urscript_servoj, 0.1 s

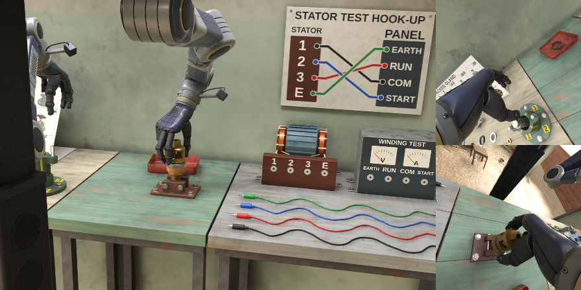R joints -10 76 -125 19 -38 96 35, 495 -25 105, 0 0 -100, -98 21 0, 61, tips 15 8 124, 24 85 126, 6 85 125, -10 40 66, -22 39 60. L joints -44 13 66 129 -4 -98 -15, 398 286 223, 0 0 -100, -97 -23 0, 68, tips 15 -5 124, 24 -88 126, 6 -88 125, -10 -40 66, -22 -39 60. Torso joints 686. Base. Camera -718 -680 548, 88 39 -28, 41 -91 3
servoj([-0.1773, 1.3257, -2.1749, 0.3244, -0.6693, 1.6687, 0.6156]) # right
rq_move(92) # right
set_thumb([0.015, 0.008, 0.124]) # right
set_index([0.024, 0.085, 0.126]) # right
set_middle([0.006, 0.085, 0.125]) # right
set_ring([-0.010, 0.040, 0.066]) # right
set_little([-0.022, 0.039, 0.060]) # right
servoj([-0.7605, 0.2331, 1.1540, 2.2478, -0.0780, -1.7024, -0.2611]) # left
rq_move(75) # left
set_thumb([0.015, -0.005, 0.124]) # left
set_index([0.024, -0.088, 0.126]) # left
set_middle([0.006, -0.088, 0.125]) # left
set_ring([-0.010, -0.040, 0.066]) # left
set_little([-0.022, -0.039, 0.060]) # left
set_torso([0.686])
set_base([0.000, 0.000, 0.0000])

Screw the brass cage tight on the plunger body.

servoj([-0.1980, 1.3168, -2.1785, 0.2907, -0.6722, 1.6891, 0.5915]) # right
set_ring([-0.010, 0.040, 0.065]) # right
set_little([-0.021, 0.039, 0.060]) # right
servoj([-0.7596, 0.2342, 1.1540, 2.2465, -0.0777, -1.7022, -0.2617]) # left
set_index([0.024, -0.089, 0.125]) # left
set_little([-0.021, -0.039, 0.060]) # left
set_base([0.000, 0.000, 0.0001])
